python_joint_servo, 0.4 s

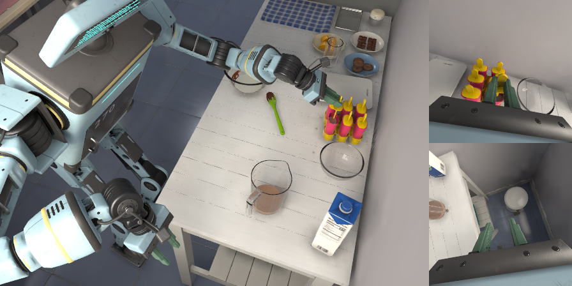R joints 120 69 -93 130 71 -78 63, 471 -294 200, 43 1 -90, 1 -100 -1, 36. L joints 61 37 -21 95 13 -65 34, 691 399 176, 84 20 -50, 22 -98 -3, 15. Torso joints 421. Base. Camera 723 -535 1057, -28 54 -79, 89 46 -1
right.servo_j([2.099, 1.200, -1.620, 2.267, 1.231, -1.356, 1.099])
right.gripper.move(0.036)
left.servo_j([1.062, 0.643, -0.366, 1.655, 0.235, -1.128, 0.587])
left.gripper.move(0.015)
torso.move(0.421)
base.move(0.000, 0.000, 0.000)

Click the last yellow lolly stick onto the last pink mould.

right.servo_j([2.098, 1.196, -1.620, 2.265, 1.231, -1.357, 1.101])
left.servo_j([0.994, 0.624, -0.387, 1.586, 0.171, -1.007, 0.629])
left.gripper.move(0.000)
